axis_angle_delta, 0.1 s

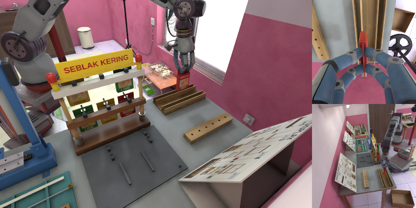R 929 268 200, 10 5 -99, -83 55 -6, 0, tips 18 -7 146, 18 6 146, -18 7 146, -18 -7 147. Base. Camera 1113 -426 572, -32 70 -64, 90 43 1

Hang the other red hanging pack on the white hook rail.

position: -5.0 -3.6 2.4; rotation: -0.86 -0.50 -0.01 1.4; thumb: 0.0 0.8 -0.3; index: 0.0 -1.3 -0.6; middle: 0.0 -1.4 -0.6; ring: 0.0 1.4 -0.6
base: 0.0 0.0 0.0
